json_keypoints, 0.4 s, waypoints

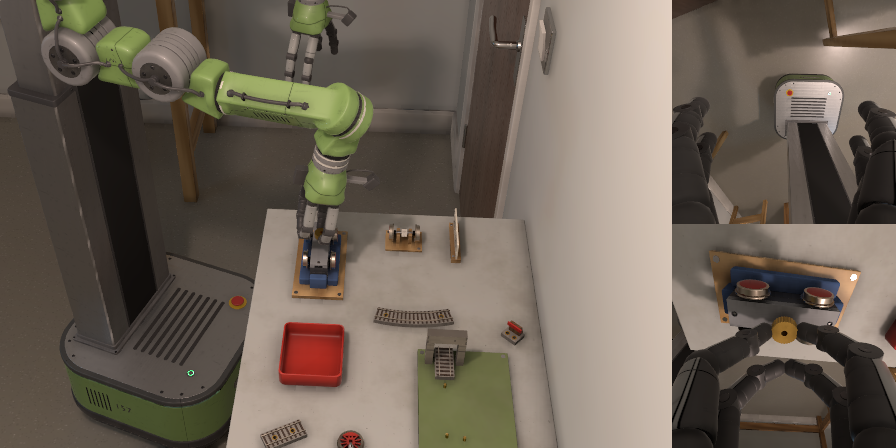R 515 -218 89, -19 -9 -98, 46 -89 0, 18, tips 19 -16 146, 18 18 146, -18 7 143, -18 -6 143. L 350 169 160, 0 0 -100, 0 -100 0, 126, tips 18 74 147, 18 -74 147, -18 -74 147, -18 74 147. Base. Camera 982 -1266 1148, -28 69 -67, 93 38 1
{"right": {"points": [537.1, -206.2, 206.3, 506.0, -200.4, 88.9, 523.8, -234.6, 88.9], "thumb": [18.9, -16.5, 146.2], "index": [18.4, 18.0, 146.4], "middle": [-18.4, 6.8, 142.7], "ring": [-18.4, -6.4, 142.9]}, "left": {"points": [350.5, 169.1, 279.9, 350.2, 96.0, 159.9, 350.2, 242.1, 159.9], "thumb": [18.4, 74.0, 146.6], "index": [18.4, -74.1, 146.5], "middle": [-18.4, -74.1, 146.5], "ring": [-18.4, 74.1, 146.5]}, "base": [0.0, 0.0, 0.000]}

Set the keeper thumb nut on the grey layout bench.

{"right": {"points": [557.2, -206.4, 227.8, 532.0, -195.0, 110.5, 532.5, -218.5, 110.5], "thumb": [18.8, -7.0, 142.5], "index": [18.4, 5.1, 141.6], "middle": [-18.4, 4.7, 141.7], "ring": [-18.4, -4.2, 141.9]}, "left": {"points": [350.2, 168.9, 280.0, 350.1, 95.8, 160.0, 350.1, 241.9, 160.0]}, "base": [0.1, 0.2, 0.000]}
